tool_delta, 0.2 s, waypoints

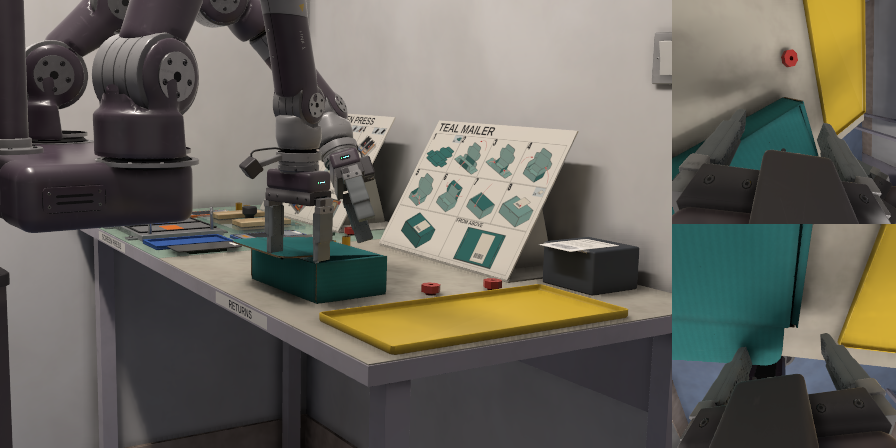R -56 262 1438, 0 100 0, 75 0 -67, 90. L 51 243 1574, 31 82 -47, -1 -50 -87, 94. Base. Camera 352, 0 15 99, 100 -1 0

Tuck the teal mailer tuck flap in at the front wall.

R499500504500500500499 L482495527499500501500 B500500500
